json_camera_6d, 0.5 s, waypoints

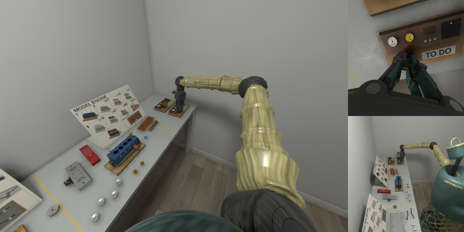R 51 -75 1026, 0 80 60, 85 -31 42, 13. Base. Camera 623, 0 -80 -60
{"arm": {"position": [0.051, -0.075, 1.026], "rotation": [-0.522, -0.509, 0.685, 0.853, -0.311, 0.418], "gripper": 0.013}, "base": [0.000, 0.000, 0.000]}

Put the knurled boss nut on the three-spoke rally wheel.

{"arm": {"position": [0.051, -0.072, 1.029], "rotation": [-0.460, -0.529, 0.713, 0.888, -0.275, 0.369], "gripper": 0.000}, "base": [0.000, 0.000, 0.000]}
